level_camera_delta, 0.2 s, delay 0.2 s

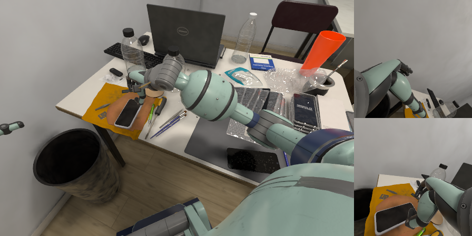R -154 410 434, -36 93 3, -51 -22 83, 21, tips 17 22 106, 17 72 107, 6 44 74, -10 40 66. L -396 285 232, 37 20 91, 93 1 -38, 96, tips 15 12 123, 21 -106 124, 4 -106 125, -13 -107 122. Camera 505, 0 77 63, 100 0 0

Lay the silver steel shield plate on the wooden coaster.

R414533497501482470501t500500501i499500500m500499500r500501500 L500500500500500500500
